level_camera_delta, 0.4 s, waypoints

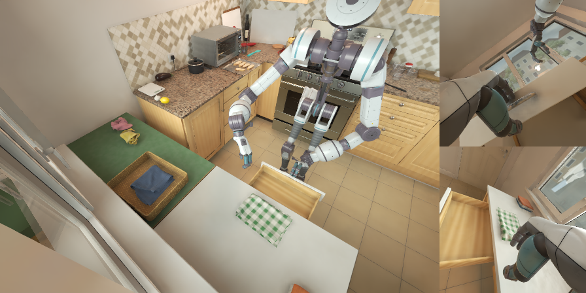R 115 940 797, -5 100 -7, 30 -5 -95, 53, tips 22 21 154, 30 95 154, 6 95 154. L 476 1174 838, -58 34 -74, 21 94 27, 57, tips 21 -19 153, 30 -97 155, 6 -97 154. Base. Camera 1859, -3 71 70, 100 4 0

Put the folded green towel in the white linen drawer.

R500500500500500500504t500499499i500502500m500502500 L521493526503500498501t500500500i500500500m500500500 B500500500
